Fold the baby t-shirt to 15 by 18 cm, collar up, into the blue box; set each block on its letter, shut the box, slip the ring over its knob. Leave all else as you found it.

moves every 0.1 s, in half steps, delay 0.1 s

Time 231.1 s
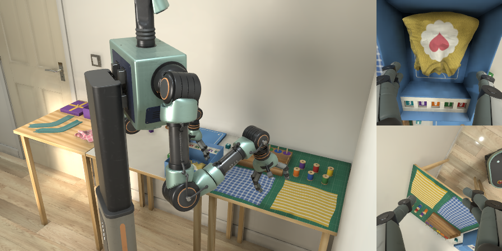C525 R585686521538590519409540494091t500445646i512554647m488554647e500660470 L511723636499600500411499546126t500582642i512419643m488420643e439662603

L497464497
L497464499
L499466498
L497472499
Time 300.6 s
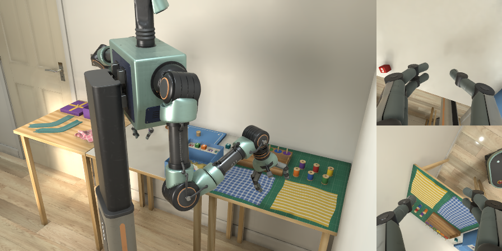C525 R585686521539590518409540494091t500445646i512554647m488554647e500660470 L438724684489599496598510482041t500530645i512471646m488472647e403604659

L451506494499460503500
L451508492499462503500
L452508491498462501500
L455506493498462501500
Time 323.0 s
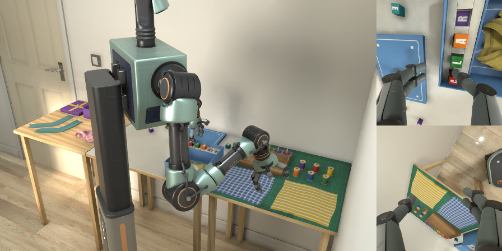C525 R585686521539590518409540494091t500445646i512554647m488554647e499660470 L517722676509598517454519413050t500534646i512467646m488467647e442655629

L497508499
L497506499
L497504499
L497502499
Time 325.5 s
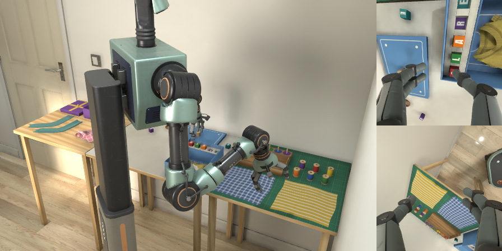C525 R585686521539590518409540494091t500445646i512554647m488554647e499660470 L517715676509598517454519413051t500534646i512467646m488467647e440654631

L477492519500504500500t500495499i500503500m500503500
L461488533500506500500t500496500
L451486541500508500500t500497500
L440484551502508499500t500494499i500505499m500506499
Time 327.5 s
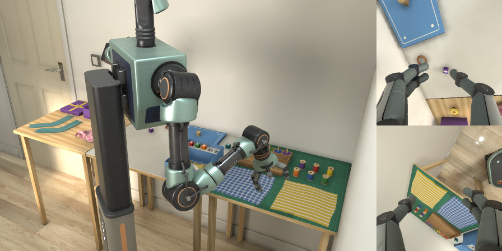C525 R585686521539590518409540494091t500445646i512554647m488554647e500660470 L457703731513598515426520435041t500529646i512472647m488472647e413603665

L448490546503510501500
L461492535503508501500
L470494523
L483494512500504500500
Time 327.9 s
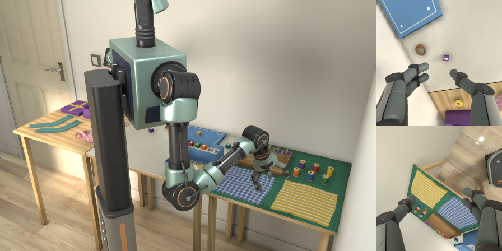C525 R585686521539590518409540494091t500445646i512554647m488554647e500660470 L447701740513598515422520440041t500529646i512472647m488472647e415607665

hold
hold
hold
hold
hold
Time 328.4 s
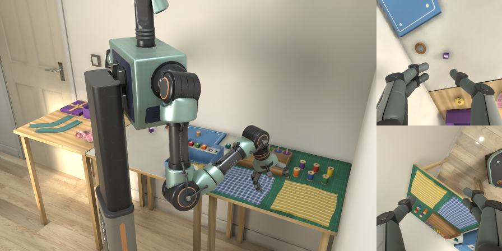C525 R585686521539590518409540494091t500445646i512554647m488554647e500660470 L446701742514598514421520441041t500529646i512472647m488472647e416609665

L498496494
hold
hold
hold
R499502498 L501500497
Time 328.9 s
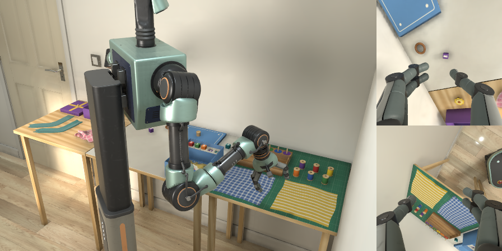C525 R585686521539590518409540494091t500445646i512554647m488554647e500660470 L446701741514598514421520441041t500529646i512472647m488472647e415608665

R499512498e501514502 L501510497e500514500
R499526496e500530500 L499526496e498526501
R499540496e500542500 L499540496e498540501
R499550496e496544501 L499548498e504554499
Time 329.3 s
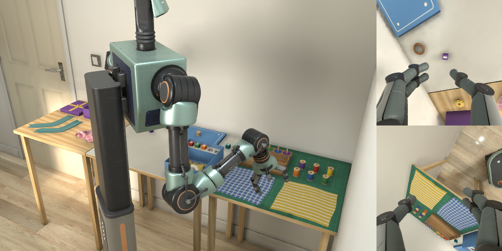C525 R585690521539590518409540494091t500445646i512554647m488554647e500663470 L446705741514598514421520441041t500529646i512472647m488472647e415611665

R499554498e494546502 L499552498e505560496
R499550498e496544501 L499548498e504554499
R499544496e498544501 L499542498e502546499
R499544496e500544500 L499540496e500544500
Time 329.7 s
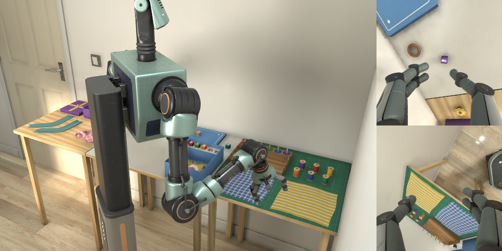C525 R585701521539590518409540494091t500445646i512554647m488554647e499672470 L446716741514598514421520441041t500529646i512472647m488472647e416623664

R499540496e501544502 L499538496e498540501
R499540498e501544502 L499538498e500542500
R499542498e501544502 L499540498e500546500
R499544498e501546502 L499542498e500546500
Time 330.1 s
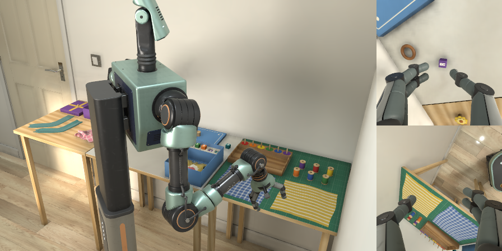C525 R585710521539590518409540494091t500445646i512554647m488554647e499681470 L446725741514598514421520441041t500529646i512472647m488472647e416631664

R499540498e502544499 L499538498e498540501
R499532496e506544500 L499530498e495530504
R499518496e506532500 L499518496e495516504
L499504496
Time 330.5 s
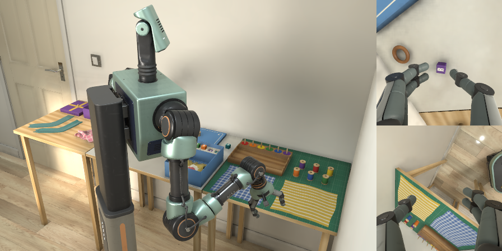C525 R585717521538590518409540494091t500445646i512554647m488554647e499691470 L446732741514598514421520441041t500529646i512472647m488472647e416640665

hold
hold
hold
hold
L495502504
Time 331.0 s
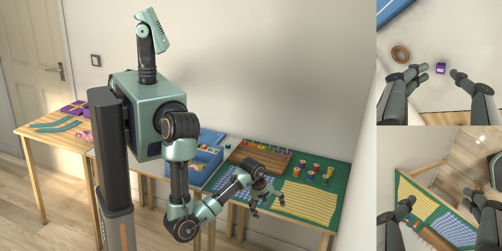C525 R585718521539590518409540494091t500445646i512554647m488554647e500692470 L446733741514598514421520441041t500529646i512472647m488472647e415640665

L491510510499498498500
L489518512497498499500
L492522507496498499500
L497526503497500499500
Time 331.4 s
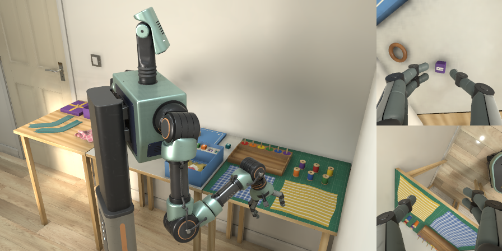C525 R585718521539590518409540494091t500445646i512554647m488554647e500692470 L444735743514598513422520440041t500529646i512472647m488472647e419645664

L500526500
L502524499500500500500
L502518499
L501510497
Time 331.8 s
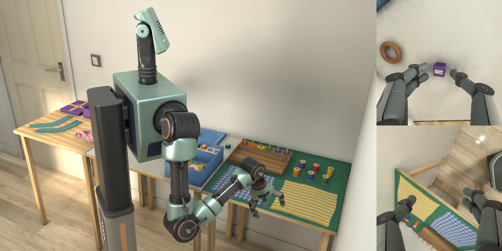C525 R585718521539590518409540494091t500445646i512554647m488554647e500692470 L444741744515598512422519440041t500529646i512472647m488472647e427652664

hold
hold
hold
Lt500496500i500505500m500504500
L499496498t500495500m500505500
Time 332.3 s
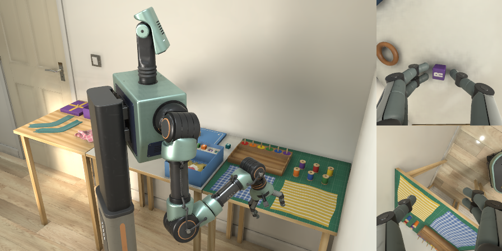C525 R585718521539590518409540494091t500445646i512554647m488554647e500692470 L445743744515598512422519440041t500529646i512472647m488472647e429653664

Lt500495500i500506500m500505500
Lt500495500i500506500m500505500
Lt500495500i500506500m500505500
Lt500495500i500506500m500505500
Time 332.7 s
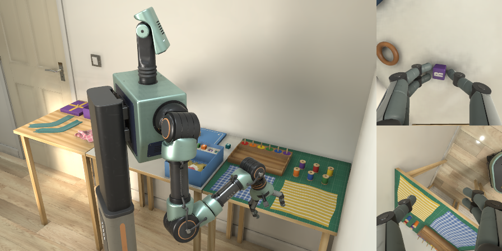C525 R585718521539590518409540494091t500445646i512554647m488554647e500692470 L445742744515598512422519440029t500524646i512478647m488477647e429653664

Lt500495500i500506500m500505500
Lt500499500i500501500m500505500
Lt500497499i500503499m500502499
Lt500493497i500506497m500504498
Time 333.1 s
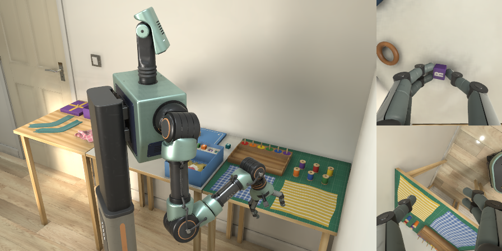C525 R585718521539590518409540494091t500445646i512554647m488554647e500692470 L445742744515598512422519440022t500520646i512482647m488481647e429653664

Lt500488496i500509497m500506498
Lt500488496m500507498
Lm500508498
Li500509497
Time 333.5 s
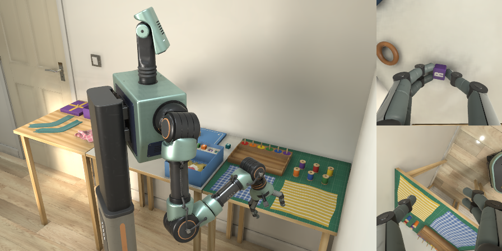C525 R585718521539590518409540494091t500445646i512554647m488554647e500692470 L445742744515598512422519440020t500519645i512483647m488482646e429653664

hold
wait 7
L499484498
L502474495
L508468493
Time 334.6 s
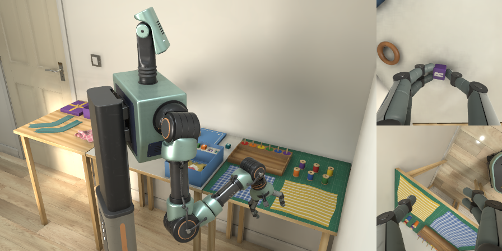C525 R585718521539590518409540494091t500445646i512554647m488554647e500692470 L445741744515598512422519440020t500519645i512483647m488482647e428652664

L513470489
L522474486500496500500
L535478479500494500500
L553484471499492498500
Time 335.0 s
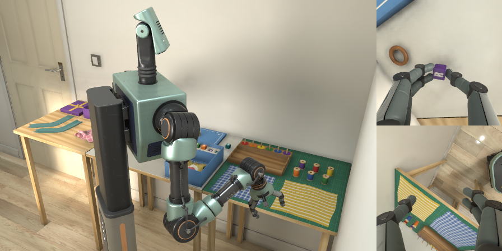C525 R585718521539590518409540494091t500445646i512554647m488554647e500692470 L449736742514598512423519439020t500519645i512483647m488482647e421648664

L566486464500492500500
L574486459500492500500
L578486455500492500500
L574484457499490498500
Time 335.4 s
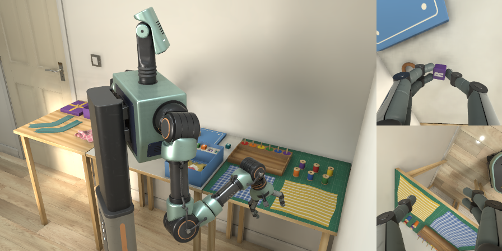C525 R585718521539590518409540494091t500445646i512554647m488554647e500692470 L463733735513598513427519435020t500519645i512483647m488482647e418645664

L572482457499490498500
L568478459500490500500
L567478455500490500500
L564478454500490500500
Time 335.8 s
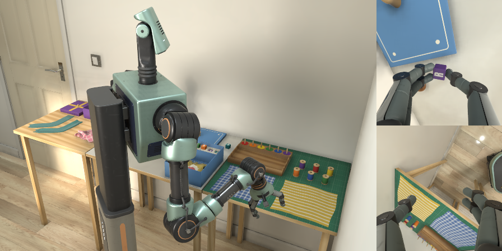C525 R585718521539590518409540494091t500445646i512554647m488554647e500692470 L477730727512598514432519429020t500519645i512483647m488482647e418646664

L564476452499490498500
L560476453500490500500
L557476452500490500500
L557474450500490500500
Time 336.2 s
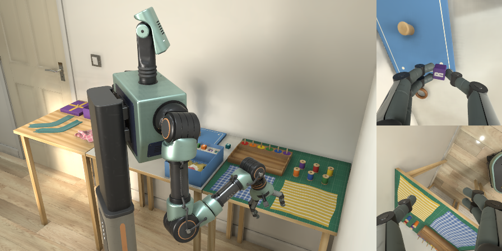C525 R585718521539590518409540494091t500445646i512554647m488554647e500692470 L491726717511598515437519425020t500519645i512483647m488482647e421650663

L551470446500492500500
L542470440500492500500
L538468433500492500500
L534470428500492500500
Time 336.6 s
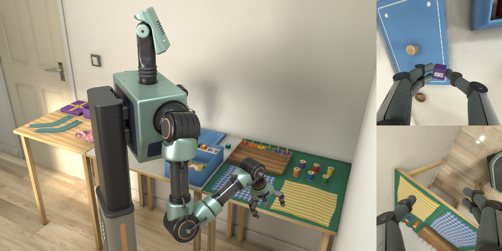C525 R585718521539590518409540494091t500445646i512554647m488554647e500692470 L501720706510598515442519421020t500519645i512483647m488482647e424656661

L533474427500492500500
L533482427499492498500
L538488427499492498500
L538494429500494500500
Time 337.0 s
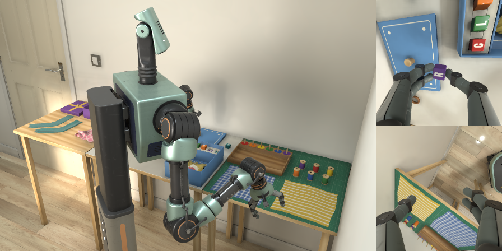C525 R585718521539590518409540494091t500445646i512554647m488554647e499692470 L508716692510598516447519418020t500519645i512483647m488482647e426662657

L542498426500494500500
L542498426500494500500
L542498426500494500500
L542498428500494500500
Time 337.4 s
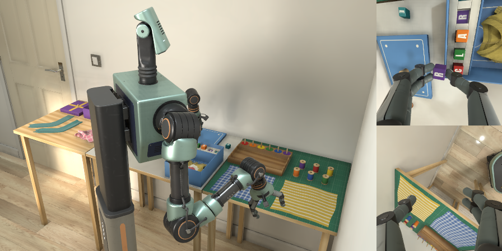C525 R585718521539590518409540494091t500445646i512554647m488554647e500692470 L517716677509598517451519415020t500519645i512483647m488482647e436675647

L544498431500494500500
L547498436501494502500
L548500445501494502500
L547508454
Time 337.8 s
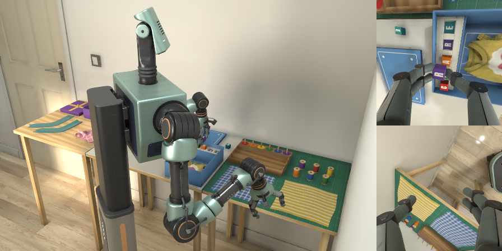C525 R585718521539590518409540494091t500445646i512554647m488554647e499692470 L526716663508598517454519413020t500519645i512483647m488482647e450687631

L544516463
L532526476
L515530488
L501530496
